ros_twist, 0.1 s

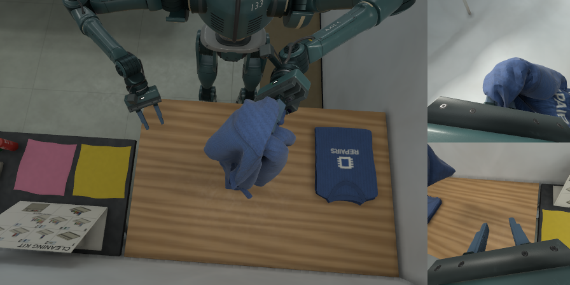R 482 -268 1152, 65 29 -70, 42 -91 1, 45. L 589 59 1540, 89 -34 31, 7 -56 -83, 6. Base. Camera 731 -31 2018, -22 -2 -98, -7 100 -1

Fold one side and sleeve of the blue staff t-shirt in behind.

right_twist: {linear: {x: 0.000, y: 0.000, z: 0.000}, angular: {x: 0.00, y: 0.00, z: 0.00}}
right_gripper: {position: 0.045}
left_twist: {linear: {x: -0.021, y: -0.024, z: -0.158}, angular: {x: -0.05, y: 0.01, z: 0.00}}
left_gripper: {position: 0.005}
cmd_vel: {linear: {x: 0.000, y: 0.000}, angular: {z: 0.00}}
